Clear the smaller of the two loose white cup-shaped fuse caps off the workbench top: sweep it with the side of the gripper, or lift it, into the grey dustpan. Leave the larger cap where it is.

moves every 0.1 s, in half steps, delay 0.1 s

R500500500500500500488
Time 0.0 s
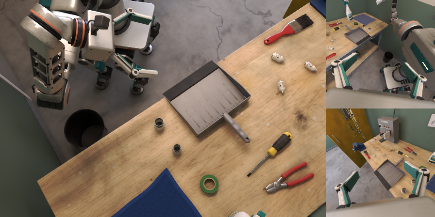C570 R488663354584552512511504401144e405709340 L523667500462557427411499546144e529695597

R501510493500506503500
R503528481502512507477
R508552464505524512500
R512576447508536518478
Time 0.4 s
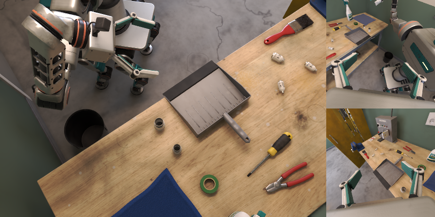C570 R488667351583555507505506400121e405710341 L523667500462557427411499546144e529695597

R515594435508544524500
R514606427509550526488
R515612423510554528500
R515614420510556528488
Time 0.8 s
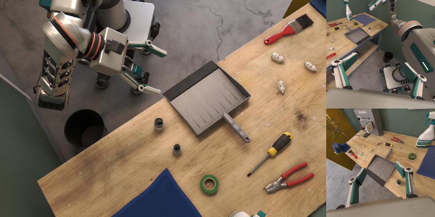C570 R491683340575566490478510403099e402715342 L523667500462557427411499546144e529695597

R515616420509556529500
R514616421509556529488e483488501
R515616423509556529500e487474497
R514616424509554529495
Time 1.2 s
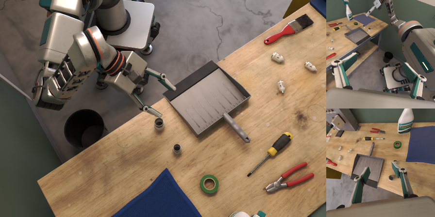C570 R493702327557578473447509416076e400714342 L523667500462557427411499546144e529695597

R516614428510552528500
R517608435509550526500
R515592447507544522500
R513574458505536518500
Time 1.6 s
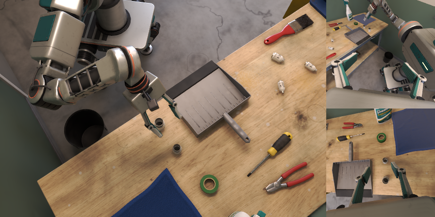C570 R496720316534587464424503435072e401707341 L523667500462557427411499546144e529695597

R510550474503524511500
R505526486
hold
hold
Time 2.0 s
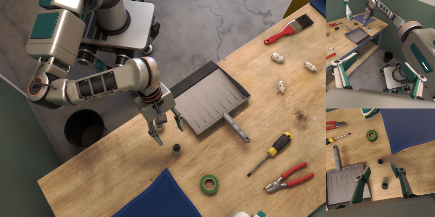C570 R497727312526589462418500443072e403703340 L522667500462557427411499546144e529695597

hold
R503504500
R507520495
R509542490
R517570481
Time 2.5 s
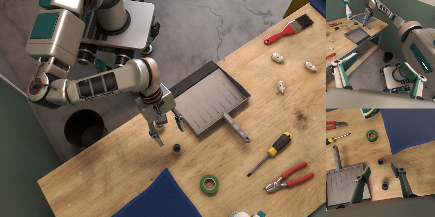C570 R498729312526589462418500443072e403704340 L523667501462557427411499546144e529695597

R521588473
R522592472
R521584473
R517566478
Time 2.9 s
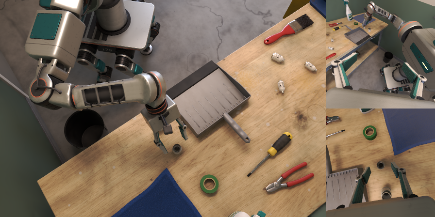C570 R501743307526589462418500443072e403707340 L523667500462557427411499546144e529695597

R513548482
R508526488
hold
hold
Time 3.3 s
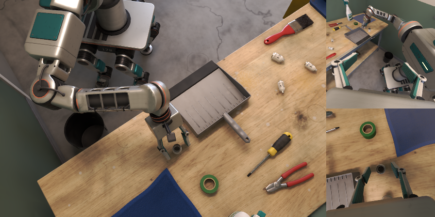C570 R503749305526589462418500443072e404707340 L523667500462557427411499546144e529695597

R500500500500500500460
R500500500500500500460
R500500500500500500460
R500500500500500500460
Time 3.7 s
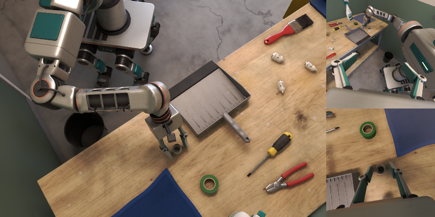C570 R503750305526589462418500443033e404707340 L523667500462557427411499546144e529695597

R500500500500500500467
hold
R500498500
R500484500
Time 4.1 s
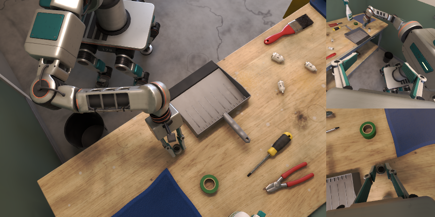C570 R503750305526589462418500443032e404707340 L523667500462557427411499546144e529695597

R501466501
R503440505
R506422511
R509418516
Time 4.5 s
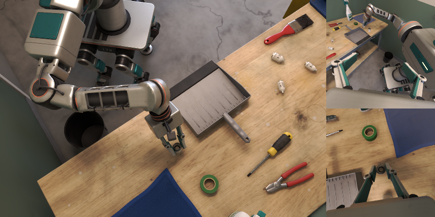C570 R504742305526589462418500443032e405703340 L523667500462557427411499546144e529695597

R510428519
R508452515
hold
hold
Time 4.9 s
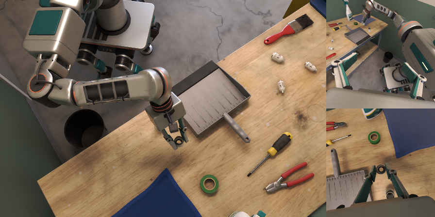C570 R505732308526589462418500443032e407697339 L523667500462557427411499546144e529695597

R500498500
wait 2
R509496516500496500500
R520494534500490500500
R535492560500484500500
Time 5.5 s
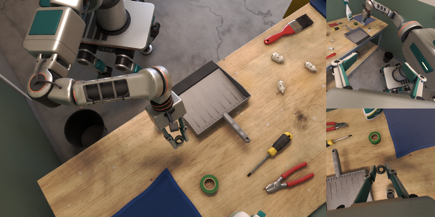C570 R506732309526589462418500442032e407695339 L523667500462557427411499546144e529695597

R544494580500478500500
R555496595500474500500
R561502605501470499500
R565512611503468500500
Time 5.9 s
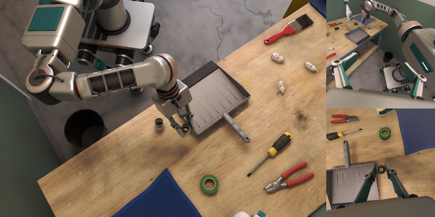C570 R513731322530589465426499433032e411685339 L523667500462557427411499546144e529695597

R563524612503468500500
R558544603503468500500
R551560591501470499500
R538570569503478497500
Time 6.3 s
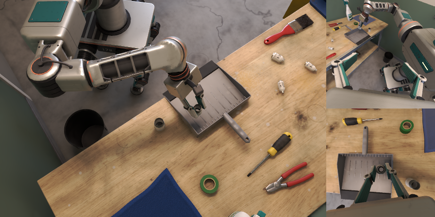C570 R523735339535589471438499421032e418675341 L523667500462557427411499546144e529695597

R525570547503486497500
R514560526
R506546511
R502528504
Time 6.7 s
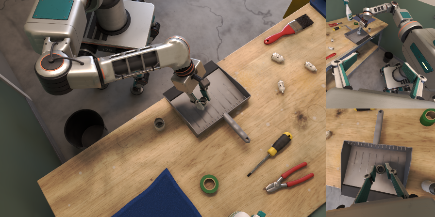C570 R527746347538589475445500417032e422675341 L523667500462557427411499546144e529695597

hold
hold
hold
R500502500500500500531
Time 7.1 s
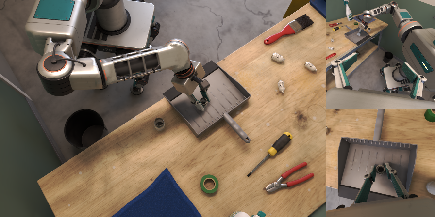C570 R527749347539589475445500416032e422676341 L523667500462557427411499546144e529695597

hold
hold
hold
hold
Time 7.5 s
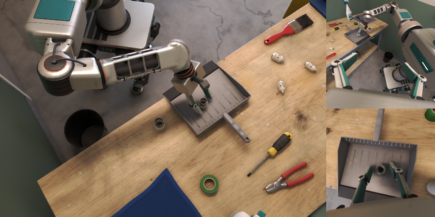C570 R527749347539589475445500416063e422676341 L523667500462557427411499546144e529695597

hold
R500496500
R495482503
R488462508499500499500
R478432515497500497500
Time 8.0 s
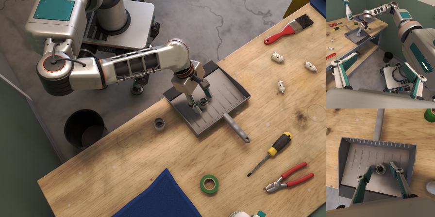C570 R527747348539589475445500416063e421676341 L523667500462557427411499546144e529695597

R470410519497500497500e467506498
R466394523497500497500
R464390522497500497500
R470400519497500497500
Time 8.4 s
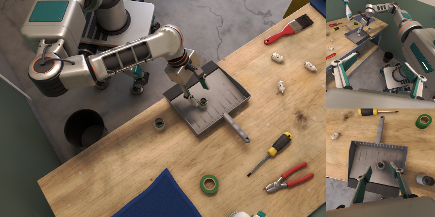C570 R522731351541587473445500416063e415676340 L522667500462557427411499546144e529695597

R480420514497500497500
R489450506
R496474502
hold
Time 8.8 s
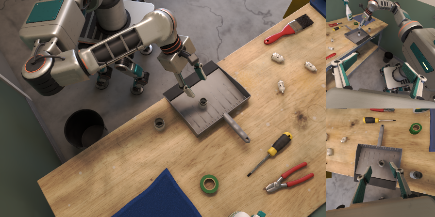C570 R519720353542586472445500416063e413675341 L523667500462557427411499546144e529695597

hold
hold
hold
hold
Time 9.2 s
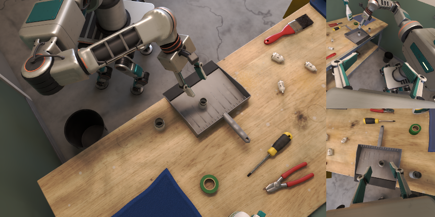C570 R519720353542586472445500416063e413675341 L523667500462557427411499546144e529695597

hold
hold
hold
hold
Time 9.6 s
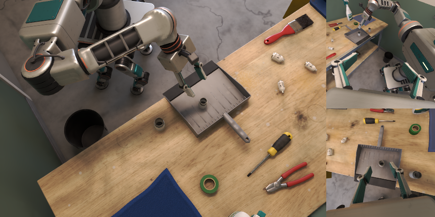C570 R519720353542586472445500416063e413675341 L523667500462557427411499546144e529695597

hold
hold
hold
hold
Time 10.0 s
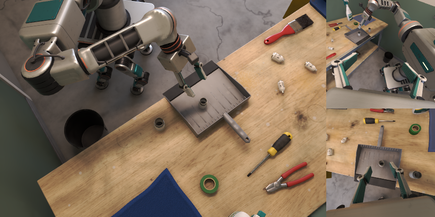C570 R519720353542586472445500416063e413675341 L523667500462557427411499546144e529695597

done
